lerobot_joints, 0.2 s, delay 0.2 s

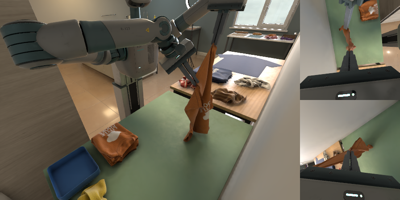R joints 119 53 -101 129 96 -53 114, 540 -115 425, 35 50 -79, -45 -65 -61, 3. L joints 130 25 -99 94 131 -85 -21, 533 39 552, 0 -21 -98, -100 0 0, 3. Torso joints 739. Base. Camera 779 -614 699, -59 57 -57, 71 70 -4
{"right_j1.pos": 119.0, "right_j2.pos": 52.5, "right_j3.pos": -101.2, "right_j4.pos": 128.7, "right_j5.pos": 96.5, "right_j6.pos": -53.2, "right_j7.pos": 113.9, "right_grip.pos": 3, "left_j1.pos": 130.4, "left_j2.pos": 25.3, "left_j3.pos": -98.8, "left_j4.pos": 94.3, "left_j5.pos": 130.9, "left_j6.pos": -85.0, "left_j7.pos": -21.4, "left_grip.pos": 2, "t1.pos": 738.5, "forward.pos": 0.0, "left.pos": 0.0, "turn_left.pos": 0.0}

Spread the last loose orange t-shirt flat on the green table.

{"right_j1.pos": 119.0, "right_j2.pos": 52.5, "right_j3.pos": -101.2, "right_j4.pos": 128.7, "right_j5.pos": 96.5, "right_j6.pos": -53.2, "right_j7.pos": 113.9, "right_grip.pos": 5, "left_j1.pos": 130.4, "left_j2.pos": 25.3, "left_j3.pos": -98.8, "left_j4.pos": 94.4, "left_j5.pos": 130.9, "left_j6.pos": -85.0, "left_j7.pos": -21.5, "left_grip.pos": 0, "t1.pos": 738.6, "forward.pos": 0.0, "left.pos": 0.0, "turn_left.pos": 0.0}
